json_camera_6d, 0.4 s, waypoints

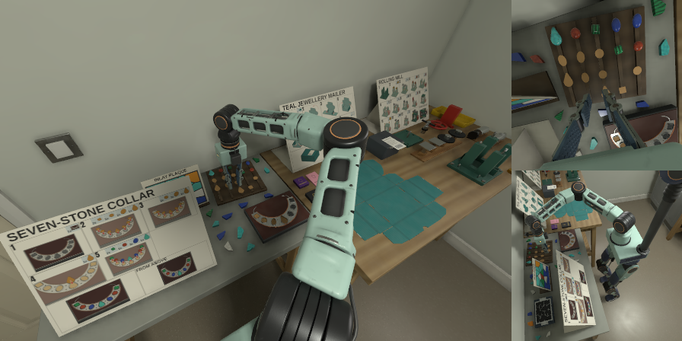R -84 45 869, 1 74 68, 89 -32 34, 27. Base. Head -29 43. Camera 1557, 0 -73 -68
{"arm": {"position": [-0.084, 0.045, 0.869], "rotation": [-0.463, -0.598, 0.654, 0.887, -0.319, 0.336], "gripper": 0.027}, "base": [0.000, 0.000, 0.000], "head": [-0.501, 0.752]}

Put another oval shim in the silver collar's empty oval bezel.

{"arm": {"position": [-0.119, 0.036, 0.900], "rotation": [-0.463, -0.607, 0.646, 0.886, -0.320, 0.334], "gripper": 0.027}, "base": [0.000, 0.000, 0.000], "head": [-0.501, 0.752]}
